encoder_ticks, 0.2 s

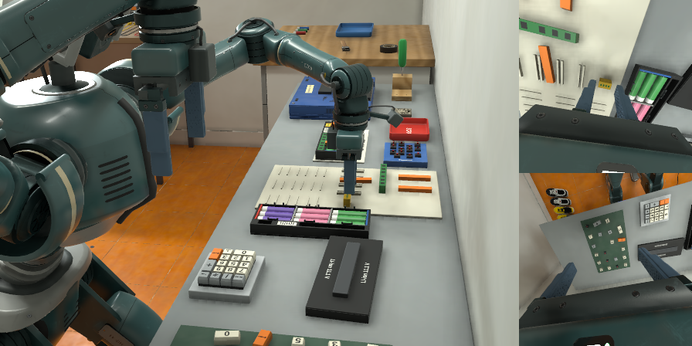R joints 160 52 -117 102 -44 112 -131, 319 -265 327, 0 0 -100, 0 100 0, 110. L joints 114 51 -115 100 -76 82 46, 470 261 53, 0 0 -100, 1 -100 0, 34. Torso joints 264. Base. Camera 564 -907 577, -21 89 -39, 98 22 -4
3868,2637,717,3205,1552,3321,557,110,3346,2628,744,3187,1180,2982,2569,34,264,0,0,2048

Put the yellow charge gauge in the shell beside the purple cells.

3868,2637,717,3205,1552,3321,557,110,3335,2629,741,3190,1171,2970,2571,34,264,0,0,2048
